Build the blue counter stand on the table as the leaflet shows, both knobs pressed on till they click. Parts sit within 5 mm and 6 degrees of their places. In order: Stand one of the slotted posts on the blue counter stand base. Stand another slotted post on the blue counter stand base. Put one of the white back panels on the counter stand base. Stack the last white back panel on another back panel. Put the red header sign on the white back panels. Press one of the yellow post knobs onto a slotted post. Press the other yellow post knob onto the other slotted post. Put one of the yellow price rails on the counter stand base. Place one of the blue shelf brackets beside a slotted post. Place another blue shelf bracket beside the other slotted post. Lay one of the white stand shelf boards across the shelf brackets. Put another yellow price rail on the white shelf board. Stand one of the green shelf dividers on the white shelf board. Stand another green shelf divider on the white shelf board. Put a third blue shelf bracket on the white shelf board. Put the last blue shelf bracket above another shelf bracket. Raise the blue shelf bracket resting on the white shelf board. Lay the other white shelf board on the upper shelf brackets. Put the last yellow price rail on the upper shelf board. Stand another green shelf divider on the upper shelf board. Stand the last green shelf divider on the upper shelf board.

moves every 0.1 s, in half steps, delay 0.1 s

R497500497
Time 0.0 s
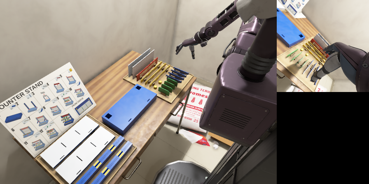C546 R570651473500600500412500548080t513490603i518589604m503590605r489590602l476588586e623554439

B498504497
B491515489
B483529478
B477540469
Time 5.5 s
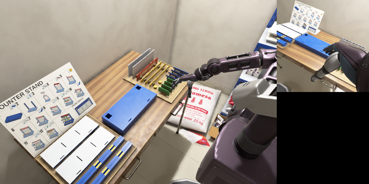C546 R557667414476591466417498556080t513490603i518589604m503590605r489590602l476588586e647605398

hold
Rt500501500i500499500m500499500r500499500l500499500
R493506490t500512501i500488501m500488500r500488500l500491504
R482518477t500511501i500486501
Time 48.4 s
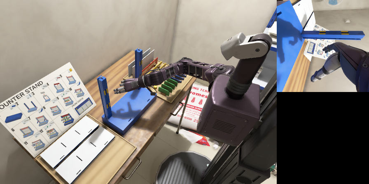C546 R482677429443565550422478441080t513489603i520589604m506590605r491533560l482533553e572666466

Rr500500498
Rr500500498
Rr500500499
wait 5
R490480507496504500500t499516501i500486501m500489500
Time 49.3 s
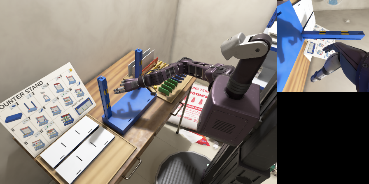C546 R482677429443565550422478441080t513489603i520589604m505590605r491533556l482533550e572666466

R482458516490510498500t499517501i500485501m500488500
R470432528484516497500t500514501i500487501m500489500
R464418541479520497500t500512500i500489500m500488500
R464408552477522496500t500514500i500488500m500488500
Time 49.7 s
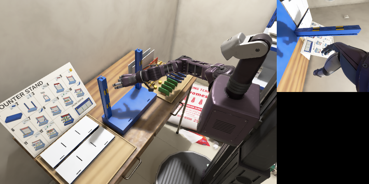C546 R480671431446568550420476445061t512503604i520576605m505579605r491533556l482533550e569662466

R469408559476524496500t500513500i500490500m500488500
R478414569473526497500t500511500i500488500m500488500e482442510
R487424578471526496500t500510500i500488500m500488500e499434517
R500438588471526496500t500503500i500493500m500489500e514434522
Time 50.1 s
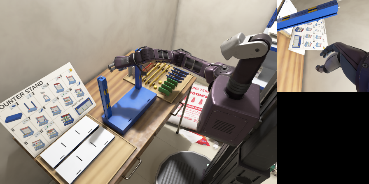C546 R473652445457579544411470467031t512519605i520561606m505564605r491533556l482533550e563651467

R511450593473526497500t500504500i500496500m500494500e529444524
R522466598473528497500t500501499i500497499m500499499e532460521
R530478599471526496500t501509497i499494498m500497498r500501498l501500499
R535492602471526496500t500501500i500499500m500499500r500500499l501500500
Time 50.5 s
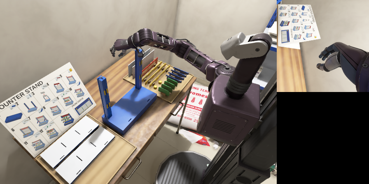C546 R474642461466587536406469487017t512524605i520554606m505554606r491533556l482533550e567640472

R542502602471526496500t500500501
R546516598472526494500m500500501
R549526597472526494500i500501500
R549536595471526496500
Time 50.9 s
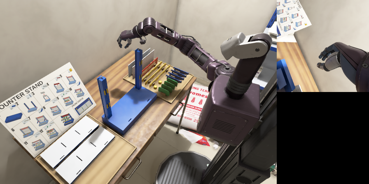C546 R483642484476595520405473514013t513526605i520552605m505553605r492533555l482533550e574639475

R551542591473528497500
R553550587471528496500
R550556584472526494500
R547564576472526494500
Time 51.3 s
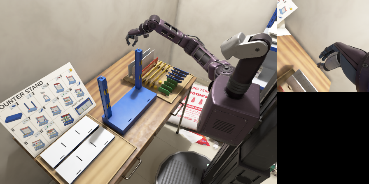C546 R493651503481598504409481537013t513526605i520552605m505553605r492533555l482533550e581641476

R545570571471526496500
R542578563473526497500
R535582553476524496500
R524572535482518496500
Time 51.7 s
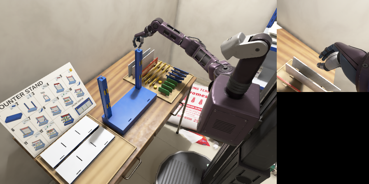C546 R502666518483598486417494555013t513526605i520552605m505553605r492533555l482533550e583644476

R513558519488510497500
R506536507
R503520499498502499500
R502510496
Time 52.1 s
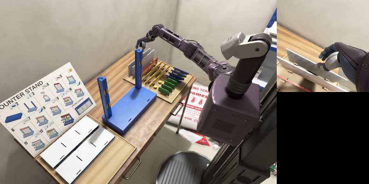C546 R506678523484596478422501562013t513526605i520552605m505553605r492533555l482533550e581647475

R500506496
hold
hold
R501498498
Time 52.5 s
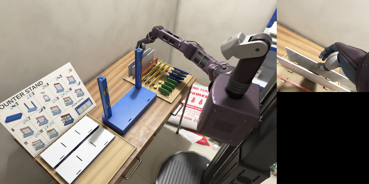C546 R506680523484596478422501563013t513526605i520552605m505553605r492533555l482533550e581648475

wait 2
R501514498
R502530501
R502536501
R501532498
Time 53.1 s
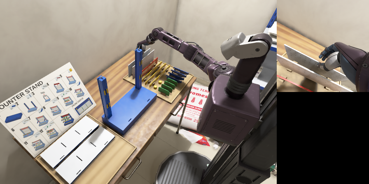C546 R506684523484596478422501563013t513526605i520552605m505553605r492533555l482533550e581649475

R502526496
R501522498
R501516498e500500500
R501510498
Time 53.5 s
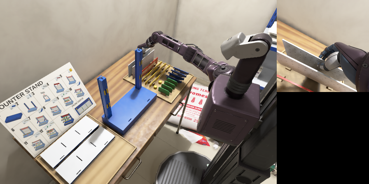C546 R506689523484596478422501563013t513526605i520552605m505553605r492533555l482533550e581651474

hold
hold
R500498496
hold
hold
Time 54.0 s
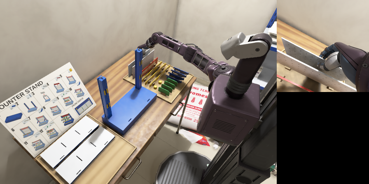C546 R506691523484596478422501563013t513526605i520552605m505553605r492533555l482533550e581651474

hold
hold
R503498497
hold
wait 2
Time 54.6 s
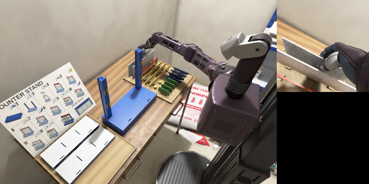C546 R506691523484596478422501563013t513526605i520552605m505553605r492533555l482533550e582651474

Rt500506500i500495500m500495500
hold
Rt500506500i500495500m500495500
Rt500506500i500495500m500495500
Rt500505500i500495500m500495500
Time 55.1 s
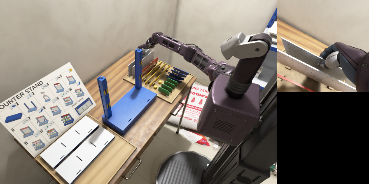C546 R506691523484596478422501563002t513532605i520547605m505548605r492533555l482533550e582651474

Rt500502499m500498499
Rt501507497i499498498m500498498l500500499
Rt501508497r500500498l500500498
R499496497t501510497i499498499m499497499
